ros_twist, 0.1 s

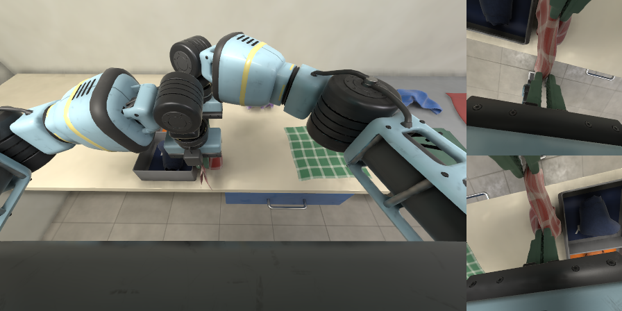R 508 85 977, -13 0 -99, -2 100 0, 2. L 410 82 978, 13 -1 -99, 2 -100 1, 9. Base. Head 0 54. Camera 162 1 1350, 59 0 -81, 0 -100 0

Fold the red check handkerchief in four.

right_twist: {linear: {x: 0.000, y: 0.000, z: 0.000}, angular: {x: 0.00, y: 0.00, z: 0.00}}
right_gripper: {position: 0.000}
left_twist: {linear: {x: 0.000, y: 0.000, z: 0.000}, angular: {x: 0.00, y: 0.00, z: 0.00}}
left_gripper: {position: 0.005}
cmd_vel: {linear: {x: 0.008, y: -0.004}, angular: {z: 0.00}}
head: {pan: 0.00, tilt: 0.00}
